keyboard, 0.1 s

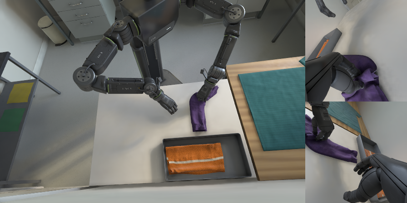R -17 835 355, 0 100 0, 86 0 -52, 50, tips 12 8 105, 18 70 105, 4 71 105, -11 71 103, -23 73 92. L 178 943 451, 0 100 -1, 65 1 76, 3, tips 12 -27 105, 20 -42 106, 4 -43 105, -11 -40 103, -23 -40 92. Base. Camera 959, -12 90 42, 99 13 0

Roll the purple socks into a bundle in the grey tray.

L> a1 r8 s1 x3
